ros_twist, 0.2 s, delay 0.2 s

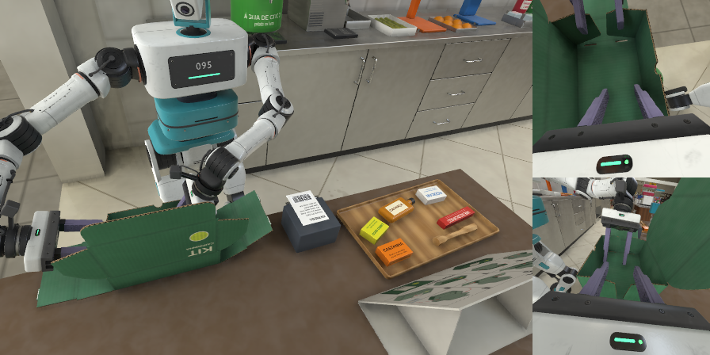R 493 -345 881, 13 94 -30, 99 -15 -2, 59. L 490 -217 820, -11 -51 -86, -99 13 5, 60. Base. Camera 1042 -279 1502, -64 38 -67, 46 89 6

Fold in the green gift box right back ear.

right_twist: {linear: {x: 0.000, y: 0.000, z: 0.000}, angular: {x: 0.00, y: 0.00, z: 0.00}}
right_gripper: {position: 0.055}
left_twist: {linear: {x: 0.006, y: 0.019, z: 0.257}, angular: {x: 0.02, y: -0.01, z: 0.13}}
left_gripper: {position: 0.062}
cmd_vel: {linear: {x: 0.000, y: 0.000}, angular: {z: 0.00}}
